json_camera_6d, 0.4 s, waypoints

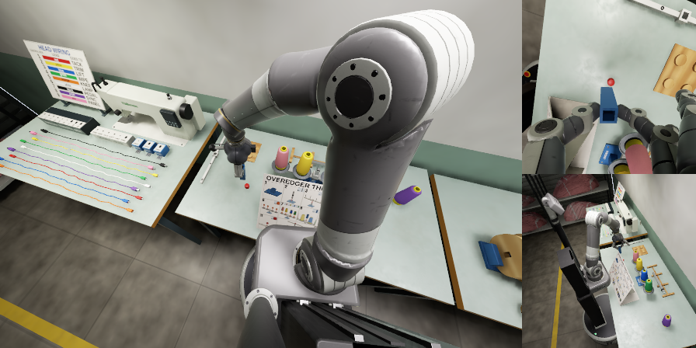R -84 -30 748, 0 47 88, 5 -88 47, 18, tips 0 -23 175, 30 103 173, 0 19 177, -30 100 174. Base. Camera 1568, 0 -51 -86
{"arm": {"position": [-0.084, -0.030, 0.748], "rotation": [-0.999, -0.042, 0.019, 0.046, -0.880, 0.472], "gripper": 0.018, "thumb": [0.000, -0.023, 0.175], "index": [0.030, 0.103, 0.173], "middle": [0.000, 0.019, 0.177], "ring": [-0.030, 0.100, 0.174]}, "base": [0.000, 0.000, 0.000]}

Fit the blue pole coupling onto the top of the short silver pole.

{"arm": {"position": [0.010, -0.068, 0.703], "rotation": [-0.993, -0.102, 0.060, 0.119, -0.875, 0.469], "gripper": 0.004, "thumb": [0.000, -0.003, 0.168], "index": [0.030, 0.101, 0.174], "middle": [0.000, -0.010, 0.164], "ring": [-0.030, 0.099, 0.175]}, "base": [0.000, 0.000, 0.000]}
